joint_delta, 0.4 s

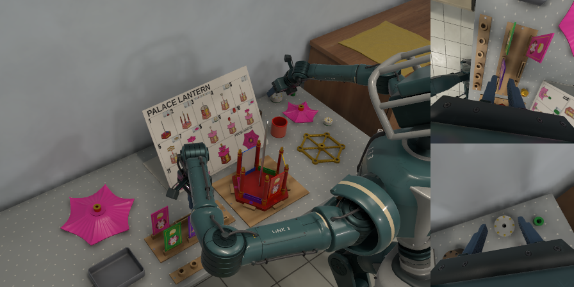R joints 81 33 -99 52 -113 47 -133, 715 -338 41, 56 -15 -81, -26 -97 -1, 66. L joints 102 68 -103 104 94 -87 -64, 437 355 134, 0 0 -100, 99 -15 0, 23. Torso joints 322. Base. Camera -202 918 1175, 52 -52 -68, -69 -72 2

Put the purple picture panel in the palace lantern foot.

R500499500499500500500500 L485499496502490517504500
